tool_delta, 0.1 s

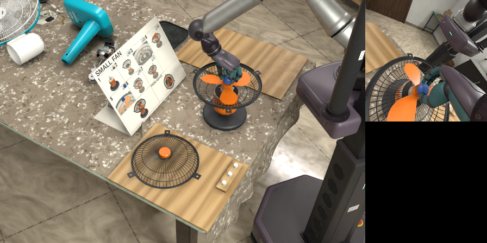R 165 1183 1313, 0 100 0, 96 0 -26, 26, tips 14 25 125, 24 66 126, 6 67 126, -10 40 66, -21 39 59. Base. Camera 1391, 0 74 68, 100 1 0

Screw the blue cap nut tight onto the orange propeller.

R500500501500500552483t503518495i498492497m500492496r500500497l500501498 B500500500
